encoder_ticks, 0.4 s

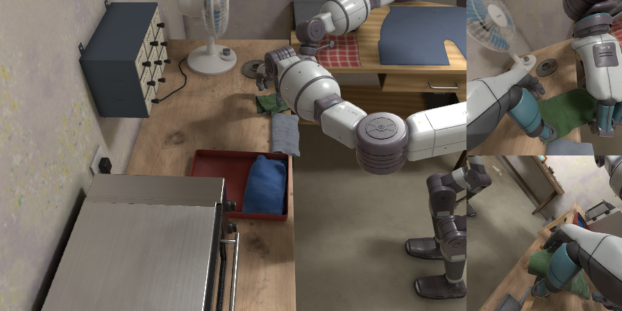R joints 83 60 -70 100 102 -56 -77, 684 -243 815, 25 3 -97, -17 99 -1, 96, tips 21 -1 153, 30 116 155, 6 116 154. L joints 105 15 -88 77 81 -50 3, 797 -192 882, -7 -3 -100, -51 86 1, 90, tips 21 -3 153, 30 -113 155, 6 -113 155. Torso joints 437. Base. Camera 791 1004 1855, 9 -67 -74, -100 -9 -4
2997,2726,1253,3188,3212,1406,1172,96,21,-1,153,30,116,155,6,116,154,3242,2214,1050,2919,2968,1482,2085,90,21,-3,153,30,-113,155,6,-113,155,437,0,0,2048

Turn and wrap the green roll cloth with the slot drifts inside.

2997,2726,1253,3188,3212,1406,1171,96,21,-1,153,30,116,155,6,116,154,3240,2211,1047,2920,2959,1486,2091,94,21,0,153,30,-116,155,6,-117,155,437,0,0,2048
